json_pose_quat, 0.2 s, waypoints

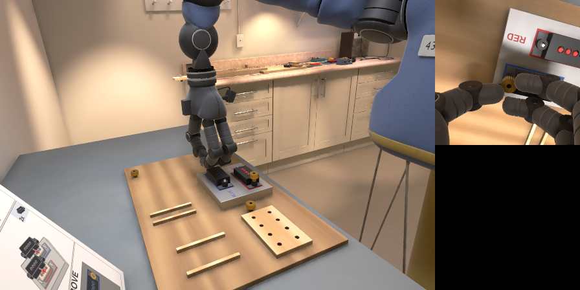R 588 -214 60, 0 0 -100, -25 97 0, 4, tips 0 -16 159, 15 17 160, -15 5 158. Camera 749 333 319, -30 -89 -36, -94 34 -6
{"arm": {"position": [0.588, -0.214, 0.060], "rotation": [0.001, 0.125, -0.992, 0.001], "gripper": 0.004, "thumb": [0.000, -0.016, 0.159], "index": [0.015, 0.017, 0.160], "middle": [-0.015, 0.005, 0.158]}}

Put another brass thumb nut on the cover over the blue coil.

{"arm": {"position": [0.588, -0.217, 0.059], "rotation": [-0.001, -0.086, -0.996, 0.001], "gripper": 0.000, "thumb": [0.000, -0.012, 0.157], "index": [0.015, 0.009, 0.157]}}
